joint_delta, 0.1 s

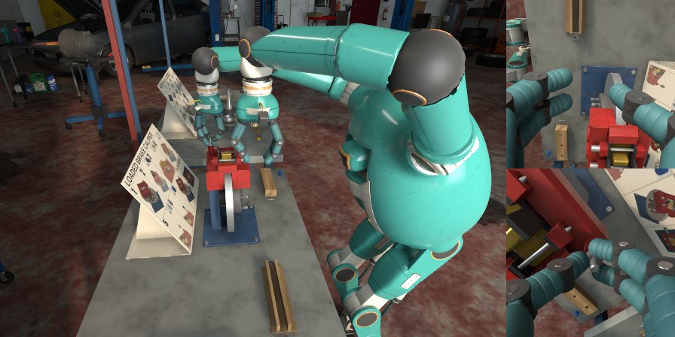R joints 124 46 -80 71 106 -96 89, 575 -86 292, 1 1 -100, 81 -58 0, 0, tips 0 -10 145, 12 7 146, -12 8 146. L joints 154 68 -110 101 -52 86 54, 460 169 362, 0 0 -100, 100 1 0, 30, tips 0 24 145, 12 -23 147, -12 -23 147. Torso joints 418. Base. Camera 525 795 686, -8 -87 -49, -100 9 -1

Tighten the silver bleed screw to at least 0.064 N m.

R506495489490509501784499t500511495i500493497m500492496 L500501500500500500500501t500500500i500500500m500500500
